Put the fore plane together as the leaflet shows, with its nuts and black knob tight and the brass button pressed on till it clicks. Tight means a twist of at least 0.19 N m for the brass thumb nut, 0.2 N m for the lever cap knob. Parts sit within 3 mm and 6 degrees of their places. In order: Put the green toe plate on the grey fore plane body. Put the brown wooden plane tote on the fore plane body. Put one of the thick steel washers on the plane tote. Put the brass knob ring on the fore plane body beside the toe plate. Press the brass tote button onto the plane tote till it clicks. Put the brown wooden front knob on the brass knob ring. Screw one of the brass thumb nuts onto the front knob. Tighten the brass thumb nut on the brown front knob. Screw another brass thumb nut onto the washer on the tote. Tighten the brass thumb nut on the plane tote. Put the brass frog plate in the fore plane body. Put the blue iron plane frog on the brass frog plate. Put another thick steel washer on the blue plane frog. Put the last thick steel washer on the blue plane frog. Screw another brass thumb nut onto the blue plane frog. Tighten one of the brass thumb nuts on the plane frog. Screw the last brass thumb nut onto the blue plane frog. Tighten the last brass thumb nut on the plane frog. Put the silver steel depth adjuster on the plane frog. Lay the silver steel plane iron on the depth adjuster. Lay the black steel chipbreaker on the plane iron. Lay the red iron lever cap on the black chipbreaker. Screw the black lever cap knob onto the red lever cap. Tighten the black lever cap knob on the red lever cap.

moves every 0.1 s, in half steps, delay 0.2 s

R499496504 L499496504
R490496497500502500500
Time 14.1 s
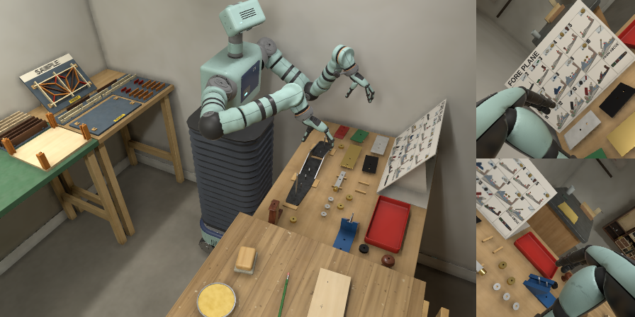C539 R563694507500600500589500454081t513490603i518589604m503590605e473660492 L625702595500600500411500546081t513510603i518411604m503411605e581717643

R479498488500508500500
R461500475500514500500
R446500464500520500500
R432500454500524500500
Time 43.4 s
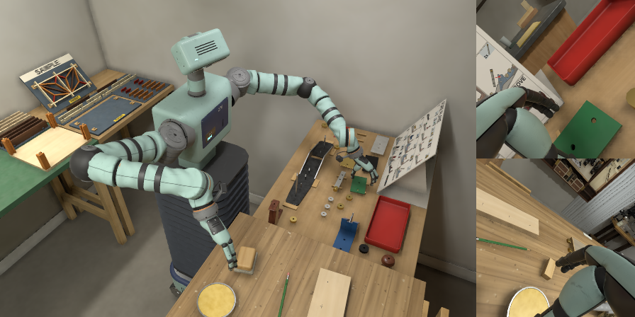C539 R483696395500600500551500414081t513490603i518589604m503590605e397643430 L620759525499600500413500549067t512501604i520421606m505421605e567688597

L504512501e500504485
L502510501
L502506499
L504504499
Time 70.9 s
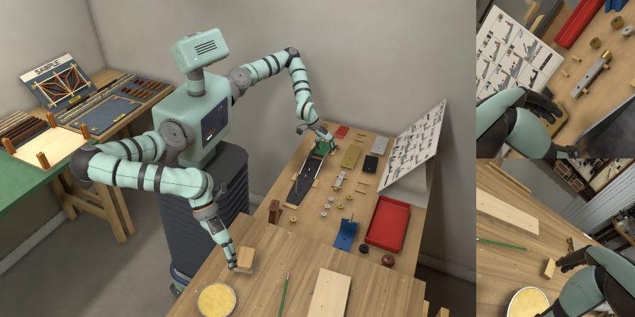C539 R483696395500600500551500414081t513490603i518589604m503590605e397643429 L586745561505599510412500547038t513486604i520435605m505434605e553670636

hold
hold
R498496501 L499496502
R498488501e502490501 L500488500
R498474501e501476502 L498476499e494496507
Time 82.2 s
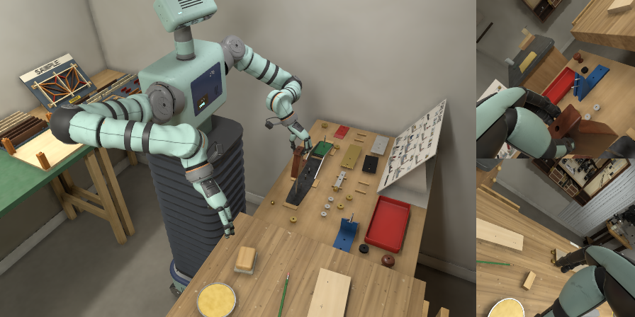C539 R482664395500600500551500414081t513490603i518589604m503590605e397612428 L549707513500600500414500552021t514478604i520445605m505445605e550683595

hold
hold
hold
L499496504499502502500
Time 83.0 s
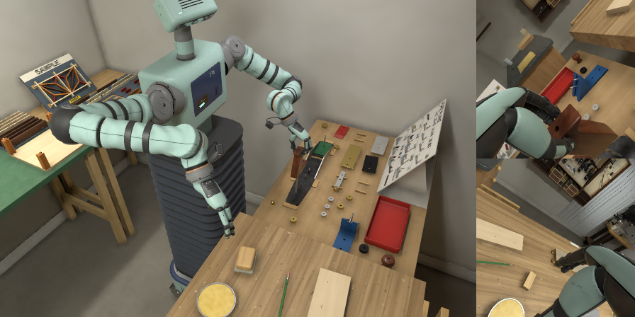C539 R482664395500600500551500414081t513490603i518589604m503590605e397612428 L549707513499600499415499553021t514478604i520445605m505445605e550683596

Lt500481494
hold
hold
L499498502
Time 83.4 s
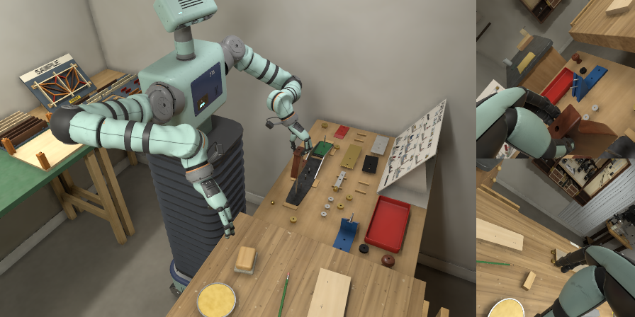C539 R482664395500600500551500414081t513490603i518589604m503590605e397612428 L549708513499600499415499553021t513478604i520445605m505445605e550683596

L499500502
L499500504
L499502504
L499504504
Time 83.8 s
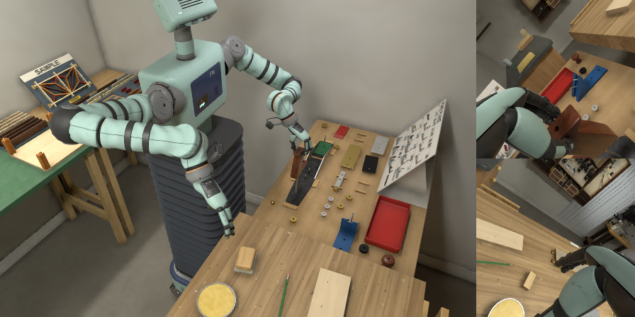C539 R482664395500600500551500414081t513490603i518589604m503590605e397612428 L549708513499600499415499553021t513478604i519445605m505445605e550684596

L499506502
hold
hold
hold
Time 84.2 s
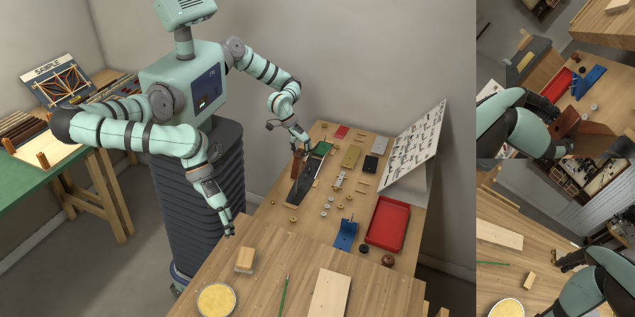C539 R482664395500600500551500414081t513490603i518589604m503590605e397612428 L549710513499600499415499553021t513478604i520445605m505445605e550684596

L501498498504496501500
L502500492508494502500
L500502492506496502500
L501502496504498499500
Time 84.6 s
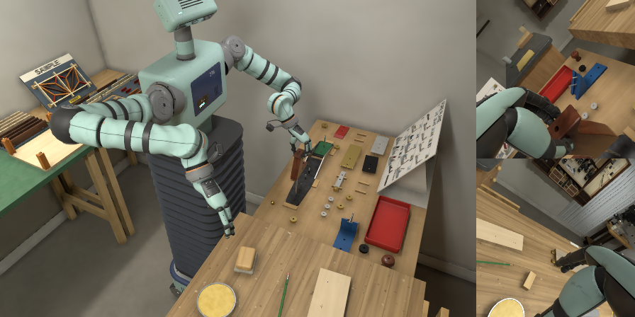C539 R482664395500600500551500414081t513490603i518589604m503590605e397612428 L550710512497600503414497550021t513478604i519445605m505445605e550684593

L499502502
L499506504
L498508508496500499500
L497508510494500498500
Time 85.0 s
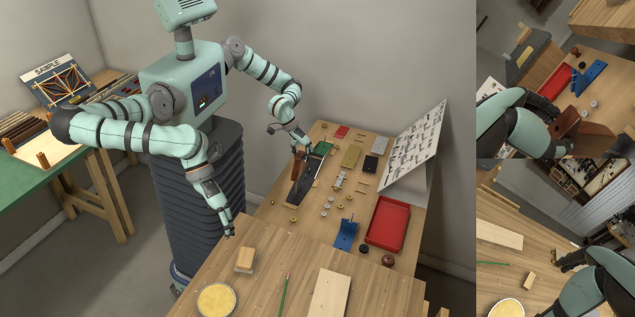C539 R482664395500600500551500414081t513490603i518589604m503590605e397612428 L550712511498600504413496550021t513478604i519445605m505445605e549684592

L497510512494500498500
L494512513494500498500
L497506510494500498500
hold
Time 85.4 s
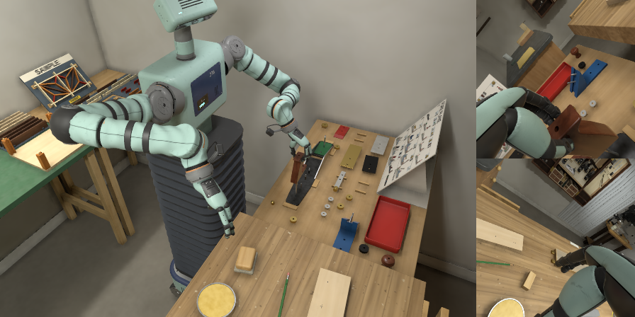C539 R482664395500600500551500414081t513490603i518589604m503590605e397612428 L549715513499600499413500550021t513478604i519445605m505445605e548687596

hold
hold
hold
L499498504
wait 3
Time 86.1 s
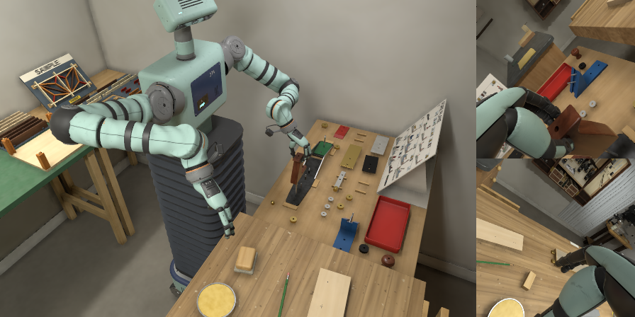C539 R482664395500600500551500414081t513490603i518589604m503590605e397612428 L549715513499600499413500550021t513478604i519445605m505445605e548687597

L499504502
L499512502
L499520504
L499524504
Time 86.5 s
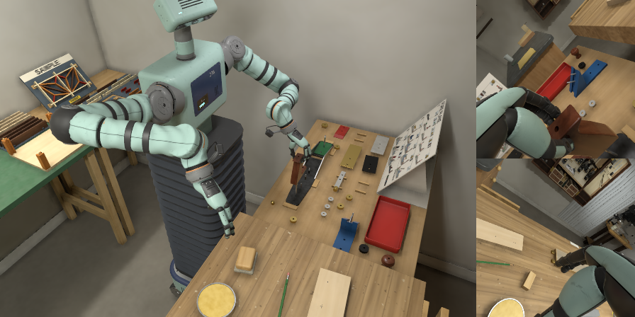C539 R482664395500600500551500414081t513490603i518589604m503590605e397612428 L549717513499600499413500550021t513478604i519445605m505445605e547687597

L499530502
L499534502
L499532504
L499530504
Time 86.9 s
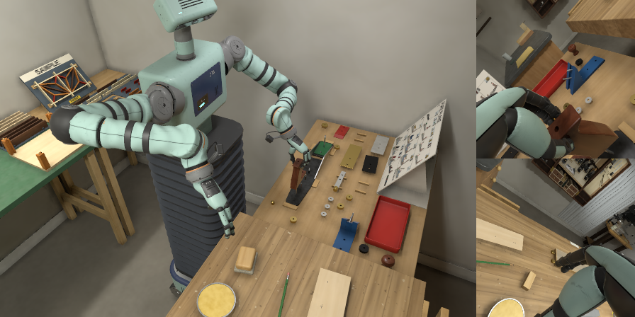C539 R482664395500600500551500414081t513490603i518589604m503590605e397612428 L549724513499600499413500550021t513478604i519445605m505445605e545690598

L499526502
L499522502
L499518504499500502500
L499514504
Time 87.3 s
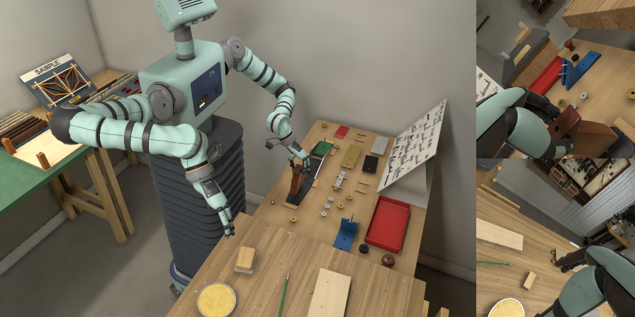C539 R482664395500600500551500414081t513490603i518589604m503590605e397612428 L549731513499600499413500550021t513478604i519445605m505445605e544692599

L499510502
L499506504
L499502504
hold
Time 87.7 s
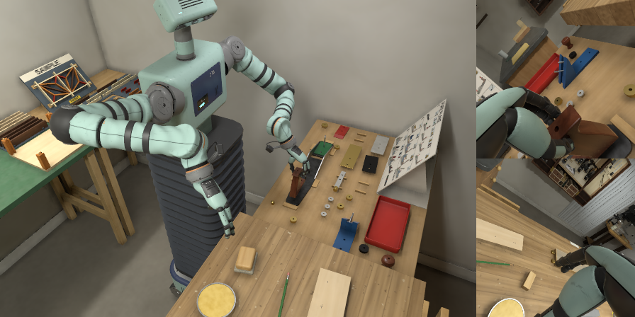C539 R482664395500600500551500414081t513490603i518589604m503590605e397612428 L549734513498600499413499550021t513478604i520445605m505445605e543692599

hold
hold
L499500502501500498500
L501502502502500499500
L501504502
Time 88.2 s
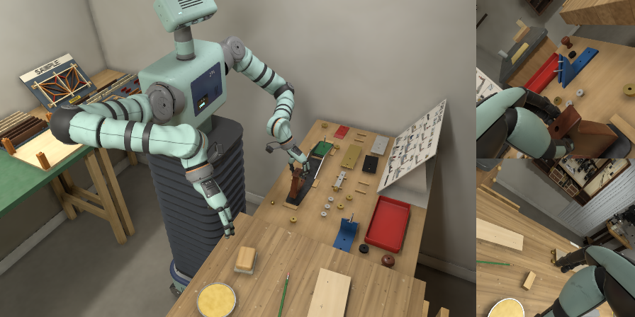C539 R482664395500600500551500414081t513490603i518589604m503590605e397612428 L549735513499600499413500550021t513478604i519445605m505445605e543692599

L501504502
L499508502
L499514504
L499516504
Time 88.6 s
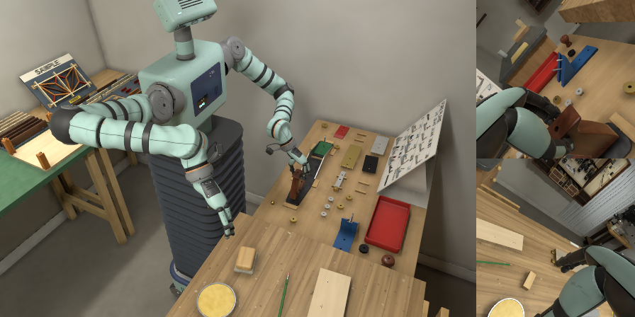C539 R482664395500600500551500414081t513490603i518589604m503590605e397612428 L550736513499600500413499550021t513478604i519445605m505445605e543693599

L499514502e500498500
L499508502e502496499
L499502504
L499500504
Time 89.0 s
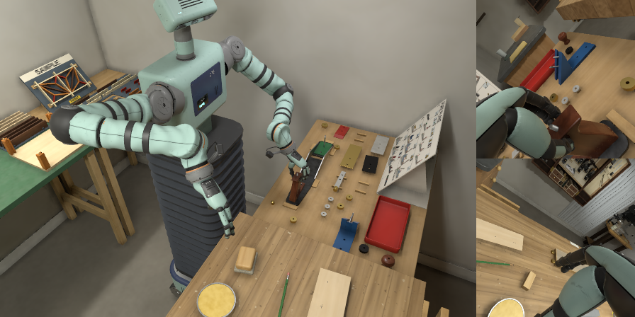C539 R482663395500600500551500414081t513490603i518589604m503590605e397612428 L550740513499600500413499550021t513478604i519445605m505445605e542693599

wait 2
L501498502t500490498i500505499m500505499
Lt501500500i500501500m500501500
Lt500501500i500499500m500499500
Lt500501500i500498500m500498500
Lt500501500i500497500m500497500
Lt500502500i500497500m500497500
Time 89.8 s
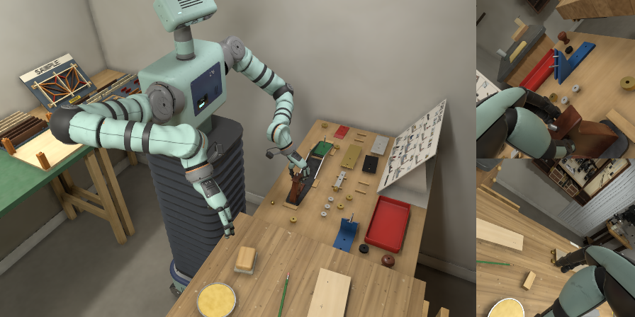C539 R482664395500600500551500414081t513490603i518589604m503590605e397612428 L550741513499600500413499550025t513481604i520443605m505443605e542693599

Lt500504500i500496500m500495500
Lt500503500
hold
Li500499500
Lt500499500i500499500
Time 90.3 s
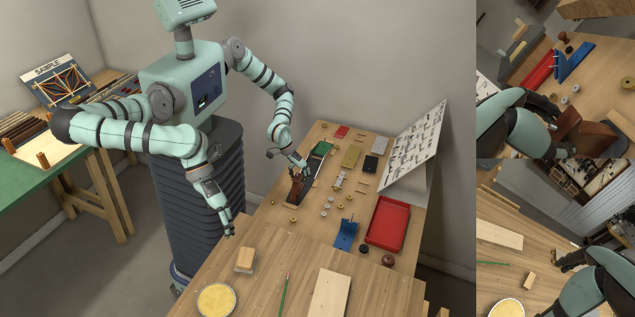C539 R482664395500600500551500414081t513490603i518589604m503590605e397612428 L550741513499600500413499550033t513484604i520439605m505438605e542693599

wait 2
L499484504
L499468504
L499454502
L505444497500498500500t500501500i500499500
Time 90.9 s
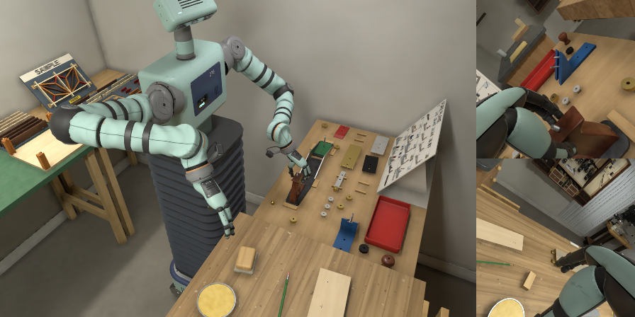C539 R482664395500600500551500414081t513490603i518589604m503590605e397612428 L550737513499600500413499550032t513483604i520438605m505438605e543692599

L519444478500494500500
L535454456500492500500e517480449
L553470436500488500500e518474430
L565488425501484498500e508476419
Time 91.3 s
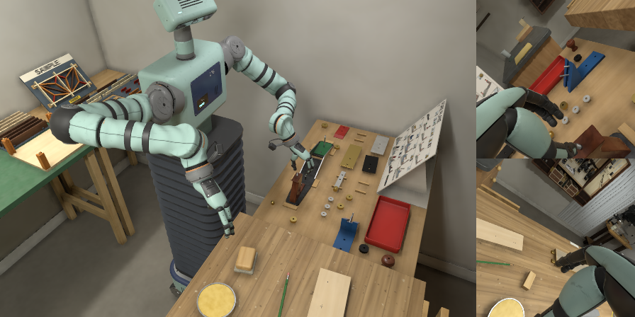C539 R482664395500600500551500414081t513490603i518589604m503590605e397612428 L556726506499600500411499545034t513484604i520437605m505438605e546689593

L559528431499482498500e495488424
L547564445499484498500
L534580462499486498500
L522580475497486497500
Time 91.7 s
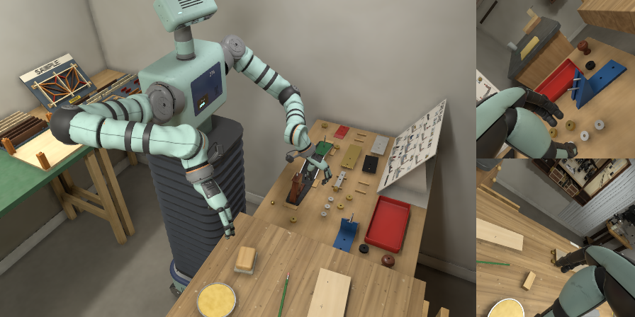C539 R483664395500600500551500414081t513490603i518589604m503590605e397612428 L567733492499600501406499535034t513484604i520437605m505438605e545686576

L515574483497488497500
L512564487498492499500
L509552490498494499500
L505542495499496498500
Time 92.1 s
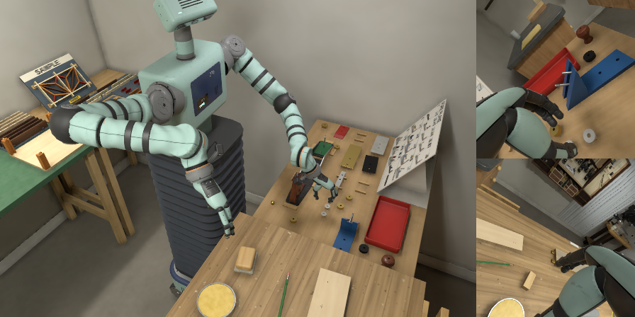C539 R482663395500600500551500414081t513490603i518589604m503590605e397612428 L572749487499600500403499526034t513484604i520437605m505438605e539688566

L502528499
L501516502
L499506504
L499500504
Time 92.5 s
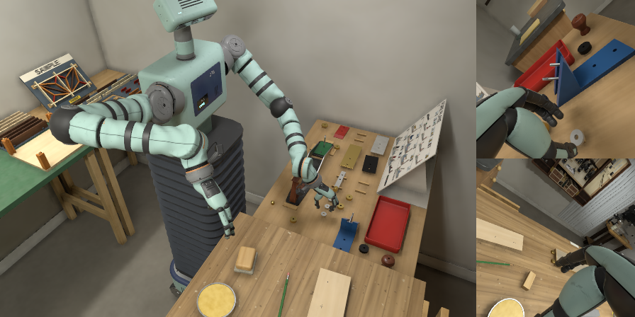C539 R482664395500600500551500414081t513490603i518589604m503590605e397612428 L573757486500600500403500524034t513484604i520437605m505438605e536689562

hold
hold
L499512502
L500526500
L498526501
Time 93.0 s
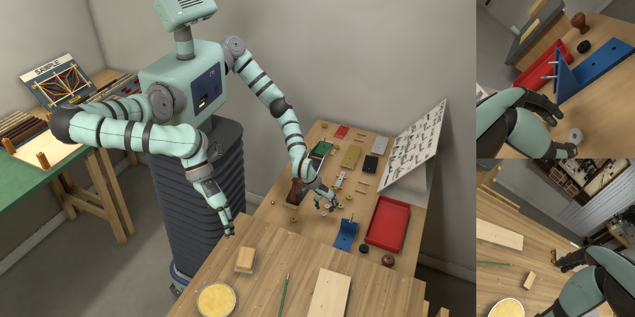C539 R482664395500600500551500414081t513490603i518589604m503590605e397612428 L573757486500600500403500524034t513484604i520437605m505438605e536690562

L498520501
L499512502
L499506504
hold
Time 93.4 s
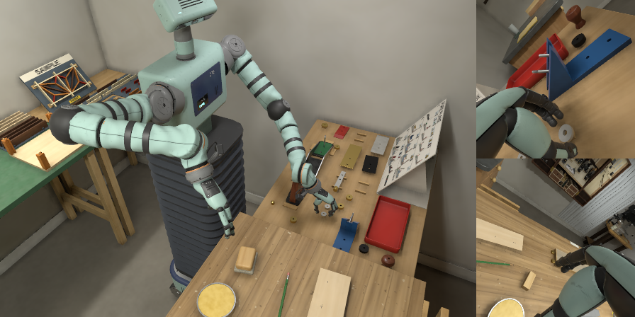C539 R482664395500600500551500414081t513490603i518589604m503590605e397612428 L573764486500600500403500524034t513484604i520437605m505438605e533690559

L499498504500498500500
Lt500497500i500503500m500503500
Lt500495500i500505500m500505500
L499496502i500505500
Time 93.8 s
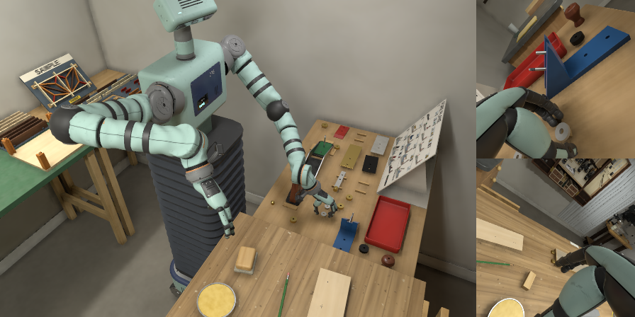C539 R482664395500600500551500414081t513490603i518589604m503590605e397612428 L573764486500600500403500524033t513484604i520437605m505438605e533690559

Lt500496500i500505500m500505500
Lt500496500i500505500m500505500
Lt500496500i500505500m500505500
Lt500496500i500505500m500505500
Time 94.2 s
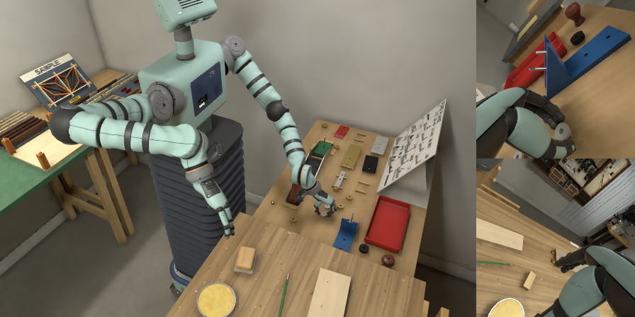C539 R482664395500600500551500414081t513490603i518589604m503590605e397612428 L573764486500600500403500524022t513478604i520444605m505444605e533690558

Lt500496500i500505500m500505500
Lt499501500i500505500m501500500
Lt500498499i500501499m500502499
Lt500493498i499502499m500503498
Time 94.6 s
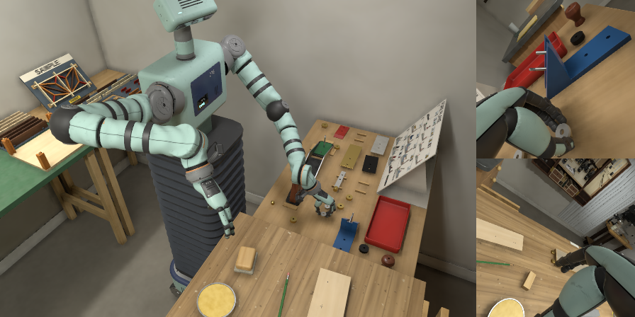C539 R482664395500600500551500414081t513490603i518589604m503590605e397612428 L573764486500600500403500524016t513477605i520448606m505448606e533690558

Lt501488497i499503499m500506498
Lt501488497i499504499m500506498
Li499505498
Lt500493499i500503499m500505498
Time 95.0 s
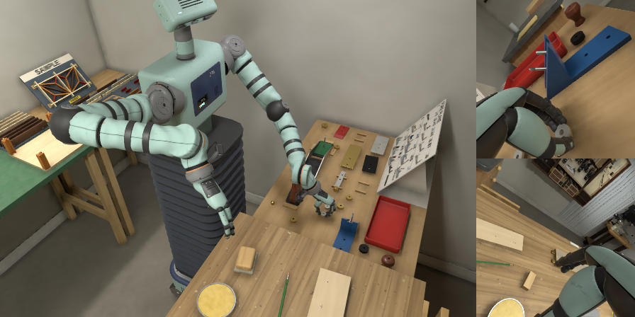C539 R482664395500600500551500414081t513490603i518589604m503590605e397612428 L573764486500600500403500524014t513475604i520449605m506447606e533690558

Lt500493498
hold
hold
L496486505e512494508
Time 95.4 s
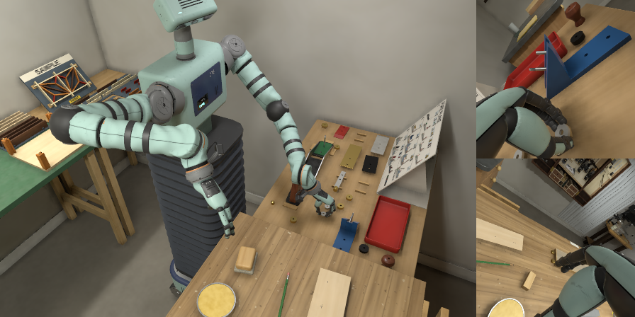C539 R482664395500600500551500414081t513490603i518589604m503590605e397612428 L573764486500600500403500524015t513475604i520449605m506447606e533690558

L493474509499502502500e520496518
L487470517499504502500
L479470529500506500500t501491498i499504499m499506498
L469458543500508500500t501490497m499507497
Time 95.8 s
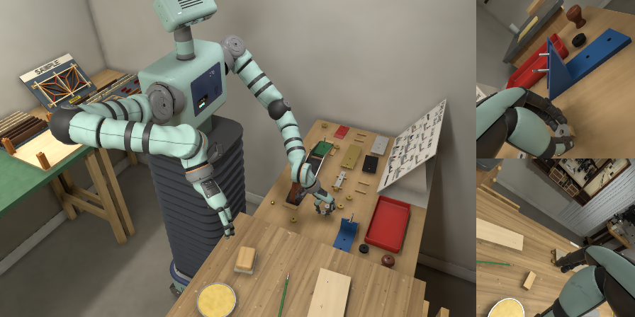C539 R482664395500600500551500414081t513490603i518589604m503590605e397612428 L572761487500600500403500525015t513475604i520449605m506447606e536690563

L462440552500512500500t501489497
L462418552500514500500e529498575
L463402550502516501500e531488565
L464402546501516502500e526486555
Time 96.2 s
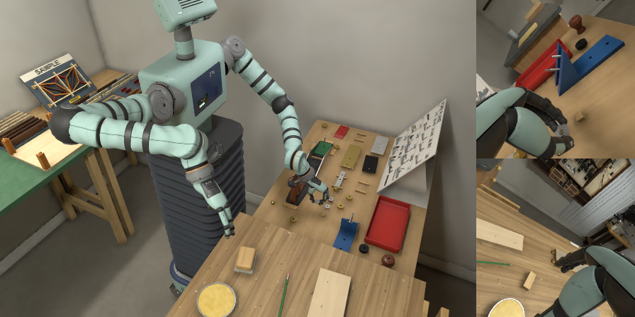C539 R482664395500600500551500414081t513490603i518589604m503590605e397612428 L564747497500600499406501533014t514475604i520449605m505448605e541692580

L467412545501514502500
L467430545502514501500
L464454546502512501500
L467482543501508502500
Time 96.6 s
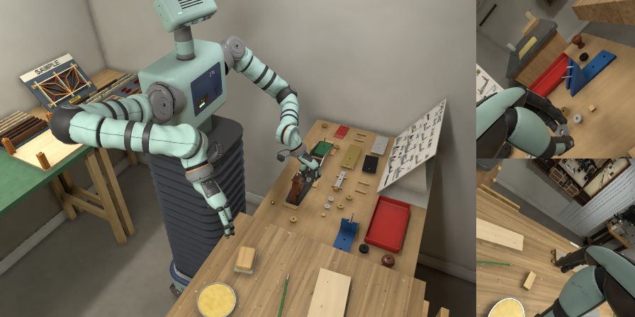C539 R482664395501600500551500414081t513490603i518589604m503590605e397612428 L557730505500600499410500543014t514475604i520449605m505448605e545690592

L473502536502506501500
L483512522
L493514510t500493498i499503499m500504498
L498508506
